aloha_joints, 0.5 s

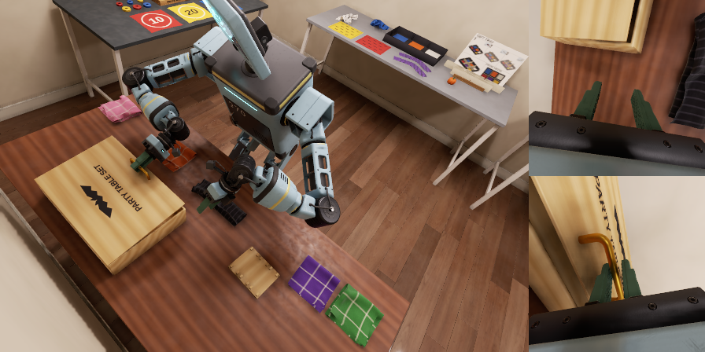R joints 94 35 -90 123 -1 -87 -2, 565 -109 153, 93 1 -36, 36 2 93, 16. L joints 81 50 -48 126 61 -88 -33, 504 194 173, 45 -25 -86, -88 2 -47, 46. Torso joints 402. Base. Camera 870 565 1005, -57 -30 -76, -64 74 19
[1.422, 0.870, -0.832, 2.192, 1.073, -1.530, -0.580, 0.42, 1.648, 0.607, -1.563, 2.142, -0.020, -1.523, -0.027, 0.14, 0.402, 0.000, 0.000, 0.000]

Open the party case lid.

[1.446, 0.857, -0.885, 2.201, 0.932, -1.492, -0.710, 0.42, 1.689, 0.607, -1.511, 2.143, 0.079, -1.525, -0.073, 0.14, 0.402, 0.000, 0.000, 0.000]
